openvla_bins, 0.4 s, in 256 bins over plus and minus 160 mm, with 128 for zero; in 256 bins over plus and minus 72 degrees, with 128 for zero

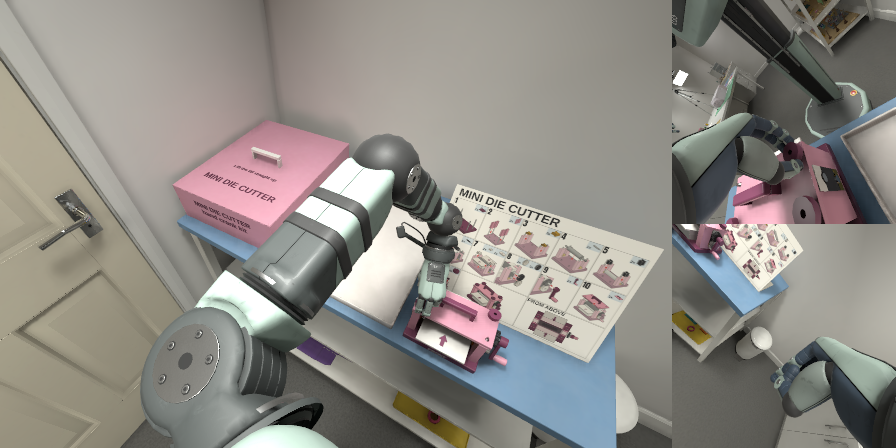R 515 512 215, 0 70 71, 55 -59 58, 0, tips 18 37 68, 15 38 104, 5 37 62, -9 34 56. L 195 179 706, 3 70 72, 22 -70 68, 20, tips 12 -24 104, 20 -57 106, 5 -55 106, -9 -36 47. Base. Head 54 46. Camera 756, 0 -70 -72

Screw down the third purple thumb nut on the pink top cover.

128 128 128 128 128 128 0 128 128 128 128 128 128 128 128 128 128 128 128 128 127 127 128 146 146 74 128 132 129 128 124 129 128 125 129 128 128 128 128 128 128 128 128
